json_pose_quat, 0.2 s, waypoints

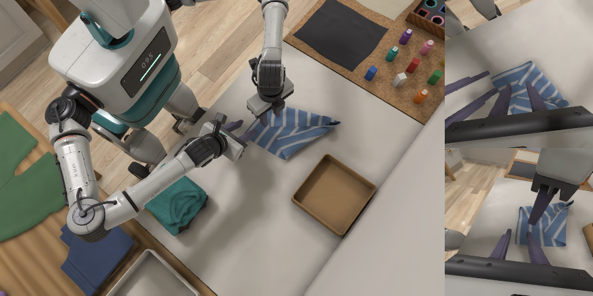R 436 31 48, 9 70 -71, 99 -13 -1, 41. L 486 96 58, 1 3 -100, 38 93 3, 40. Base. Camera 692 -330 1065, -26 25 -93, 85 52 -10
{"right": {"position": [0.436, 0.031, 0.048], "rotation": [0.253, -0.697, -0.607, -0.285], "gripper": 0.041}, "left": {"position": [0.486, 0.096, 0.058], "rotation": [0.002, 0.192, 0.981, 0.016], "gripper": 0.040}, "base": [0.000, 0.000, 0.000]}

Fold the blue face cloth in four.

{"right": {"rotation": [0.254, -0.699, -0.604, -0.287]}, "left": {"position": [0.487, 0.096, 0.057], "rotation": [0.003, 0.194, 0.981, 0.019]}}
